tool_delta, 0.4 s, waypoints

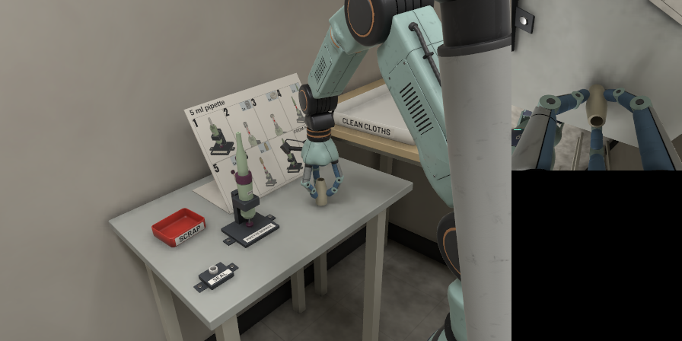R 118 548 920, 0 100 -1, 80 0 60, 26, tips 0 -21 147, 17 10 147, -19 11 146. Base. Camera 1351, -4 46 89, 100 10 0

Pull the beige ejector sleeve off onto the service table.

R500500507500500500486t500502499i498498499m502499499 B500500500
